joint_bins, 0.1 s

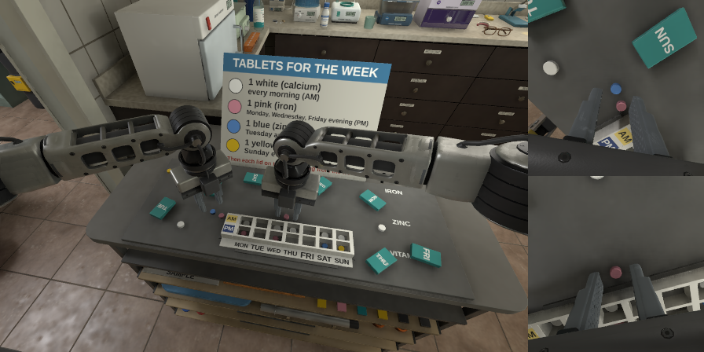R joints 75 7 -98 75 -102 77 -105, 447 21 34, 0 0 -100, -7 -100 0, 31. L joints 60 46 -75 102 -111 87 -82, 429 200 54, 0 0 -100, 70 -72 0, 31. Torso joints 415. Base. Camera 118 15 508, 67 13 -73, 18 -98 0

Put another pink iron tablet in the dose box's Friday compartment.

127 128 128 127 128 127 128 71 128 128 128 128 128 128 128 71 128 128 128 128
